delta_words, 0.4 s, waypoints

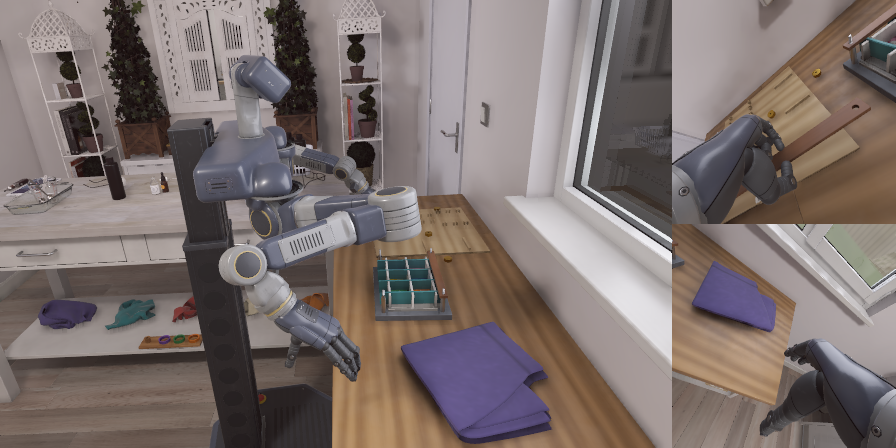R -57 552 650, 0 100 0, 99 0 -14, 96, tips 15 -12 123, 21 106 124, 4 106 125, -13 107 122, -28 104 102. L 119 661 1528, 0 100 1, -100 0 -1, 9, tips 18 -30 107, 18 -63 108, 6 -45 62, -10 -43 56, -22 -42 51. Base. Camera 755, -2 40 92, 100 5 0

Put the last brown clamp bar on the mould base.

R right 0 tipaway 0 L left 5 up 15 near 115 cw 1 close 9t499497498i501506497m500500501r500499500l500500500 B500500500
